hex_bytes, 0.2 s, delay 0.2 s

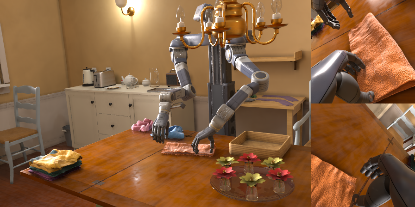R 10 527 1645, -1 100 0, -39 0 -92, 52, tips 15 13 124, 21 80 125, 4 80 126, -13 80 122, -28 83 110. L 214 581 1572, 0 100 0, 97 1 -25, 57, tips 15 -12 124, 21 -83 125, 4 -84 125, -13 -83 122, -28 -85 110. Base. Camera 1362, -1 19 98, 100 7 0

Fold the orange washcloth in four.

7D776A7947FA7FC7075E88008008008008008008008008008008008008008008007FE80F7A2800800800494800800800800800800800800800800800800800800800800800800
